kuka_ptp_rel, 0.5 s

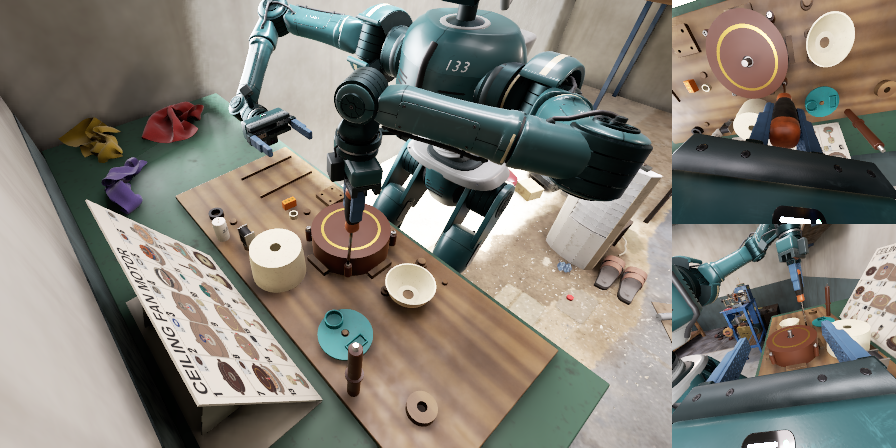R joints 111 72 -139 110 -163 -58 54, 382 -174 1010, 3 100 1, 100 -3 0, 100. L joints 108 34 -93 100 -75 93 -140, 448 113 1040, 3 -3 -100, 44 90 -1, 29. Torso joints 359. Base. Camera 784 460 1485, -46 -54 -71, -75 66 -1

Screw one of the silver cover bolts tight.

R: PTP_REL {A1 -0.15, A2 0.01, A3 -0.02, A4 0.00, A5 0.00, A6 -0.02, A7 -0.20}
L: PTP_REL {A1 3.47, A2 -0.85, A3 -2.79, A4 -0.30, A5 2.12, A6 -1.06, A7 26.85}
L: GRIP(0.0)
SET_torso({t1 1.1})
